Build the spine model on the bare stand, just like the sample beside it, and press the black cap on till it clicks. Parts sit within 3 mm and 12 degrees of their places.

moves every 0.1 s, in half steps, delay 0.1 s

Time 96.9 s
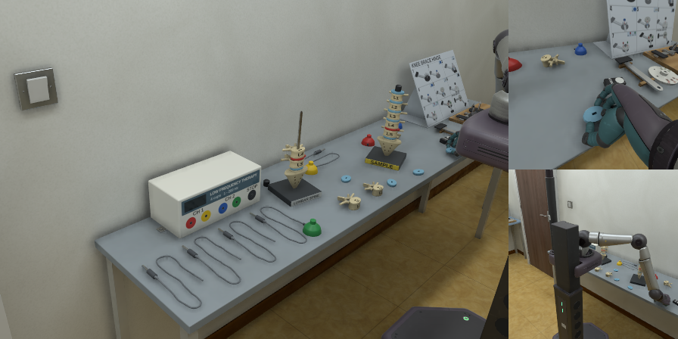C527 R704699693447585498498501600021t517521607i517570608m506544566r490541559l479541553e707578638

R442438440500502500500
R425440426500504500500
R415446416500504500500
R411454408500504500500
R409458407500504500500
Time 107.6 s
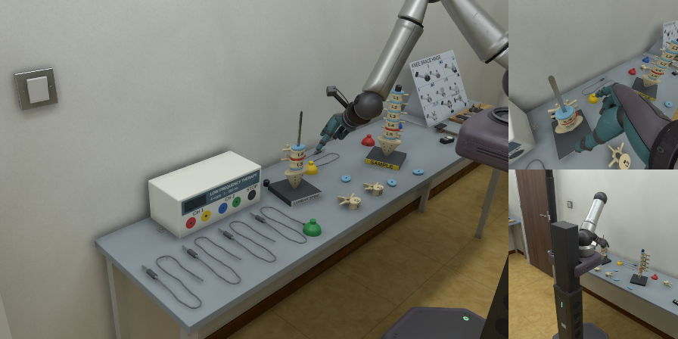C527 R561650599448585511521500598072t516488623i515606623m506544574r490540566l479539559e620530586

hold
R507500497t500512501i500492502
R519508491500504500500t500511502i500489502
R534518480500510500500t500514501i500488501
R552530469502518501500t500511500i500488500
R568540461502524501500t500501500i500499500
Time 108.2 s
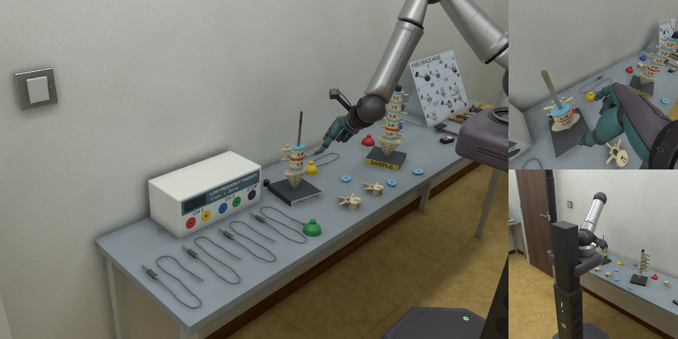C527 R563652598448585512523500597055t515499625i515595626m506544574r490540566l479539559e619531585

R581548453500528500500t500505500i500494501m500500498r500500498l500500498
R589554449500530500500t500499500i500501500m499500500r500500501l500499500
R590560447500532500500t500505500i500494500m500500499r499500500l500500499
R590566447500532500500t500505500i500495500m500500497r500501498l500500498
R585572451500530500500r500500497l501501497
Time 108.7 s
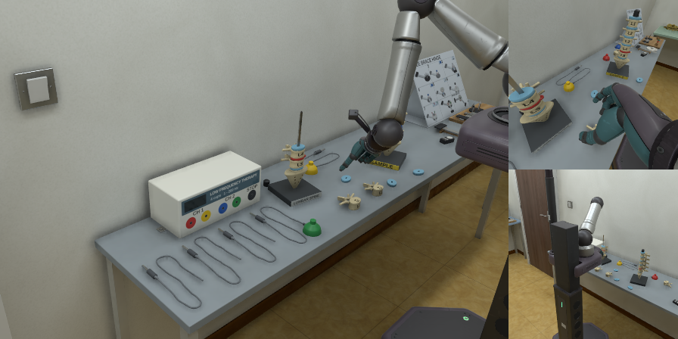C527 R582664587452584524546500589044t516506625i515587626m506544573r490540566l478539559e610540581

R577576455498528499500t500498499i500502499m500499500r500500499l501500500
R560578465498524499500t500500499i500500499m500500503r500500502l500500502
R544574477500518500500t500498500i500502500r500500503l500500503
R524562490500510500500l500500502
R510546497i500501500m500500501
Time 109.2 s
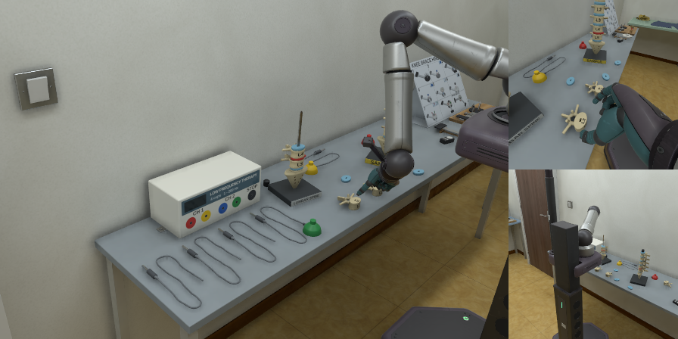C527 R596680579458585532561500579041t515508624i515585625m506543573r490540565l479539559e600559576

R502526501
R502510501
R502500501500500500500
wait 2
R496508505
R491520509
